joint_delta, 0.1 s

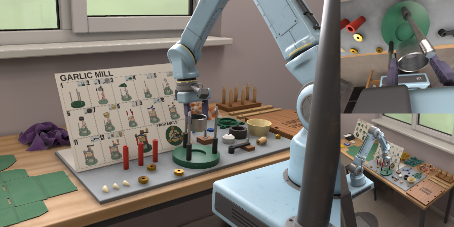R joints -1 35 11 115 -20 47 -2, 478 71 908, -17 -2 -98, 12 -99 0, 58. Torso joints 532. Base. Camera -412 693 1252, 81 -50 -29, -52 -85 1

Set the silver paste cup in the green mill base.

R493524493503498474511495 B500500500
